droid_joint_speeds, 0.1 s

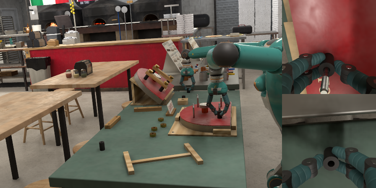R joints 90 67 -70 35 -85 85 -11, 598 -541 22, 0 0 -100, -100 0 0, 9, tips 0 -14 145, 12 12 146, -12 13 146. L joints 112 72 -87 134 -84 76 78, 355 159 63, -4 0 -100, 99 -12 -4, 10, tips 0 14 145, 12 -13 146, -12 -13 146. Torso joints 420. Base. Camera 267 1682 522, 28 -93 -22, -96 -27 -8

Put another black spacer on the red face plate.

[0.00, 0.00, 0.00, 0.00, 0.00, 0.00, 0.00, 1.00, 0.000, 0.000, 0.000, 0.000, 0.000, 0.000, 0.000, 0.000, 0.000, 0.01, 0.00, 0.01, 0.00, 0.01, 0.01, 0.00, 0.91, 0.000, 0.038, 0.007, 0.000, -0.032, 0.006, 0.000, -0.032, 0.006, 0.000, 0.000, 0.000, 0.00]
